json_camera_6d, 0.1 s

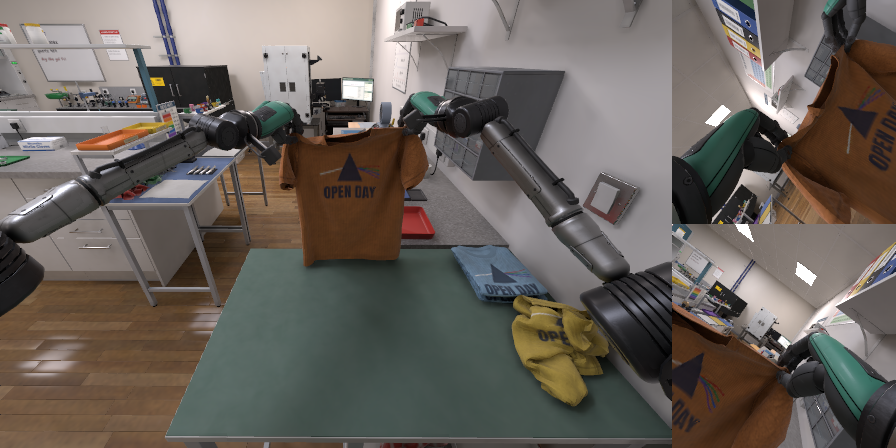R 166 -222 641, -17 25 95, -17 -96 22, 0, tips 15 45 122, 23 57 126, 5 55 125, -12 50 122, -28 52 109. L -101 -205 649, 20 16 97, -54 84 -3, 0, tips 17 -46 121, 20 -60 126, 5 -57 125, -12 -53 121, -28 -55 109. Base. Head 0 30. Camera 1448, 0 -85 -52
{"right": {"position": [0.166, -0.222, 0.641], "rotation": [-0.971, 0.124, -0.206, -0.170, -0.960, 0.221], "gripper": 0.000, "thumb": [0.015, 0.045, 0.122], "index": [0.023, 0.057, 0.126], "middle": [0.005, 0.055, 0.125], "ring": [-0.012, 0.050, 0.122], "little": [-0.028, 0.052, 0.109]}, "left": {"position": [-0.101, -0.205, 0.649], "rotation": [0.820, 0.513, -0.254, -0.537, 0.843, -0.033], "gripper": 0.000, "thumb": [0.017, -0.046, 0.121], "index": [0.020, -0.060, 0.126], "middle": [0.005, -0.057, 0.125], "ring": [-0.012, -0.053, 0.121], "little": [-0.028, -0.055, 0.109]}, "base": [0.000, 0.000, 0.000], "head": [0.000, 0.525]}

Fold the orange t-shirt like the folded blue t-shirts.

{"right": {"position": [0.169, -0.216, 0.644], "rotation": [-0.971, 0.124, -0.206, -0.170, -0.960, 0.221], "gripper": 0.000, "thumb": [0.018, 0.064, 0.112], "index": [0.020, 0.041, 0.119], "middle": [0.005, 0.049, 0.122], "ring": [-0.012, 0.050, 0.122], "little": [-0.028, 0.052, 0.109]}, "left": {"position": [-0.097, -0.198, 0.652], "rotation": [0.820, 0.513, -0.254, -0.537, 0.843, -0.033], "gripper": 0.000, "thumb": [0.018, -0.061, 0.114], "index": [0.021, -0.045, 0.120], "middle": [0.005, -0.052, 0.122], "ring": [-0.012, -0.053, 0.121], "little": [-0.028, -0.055, 0.109]}, "base": [0.000, 0.000, 0.000], "head": [0.000, 0.525]}
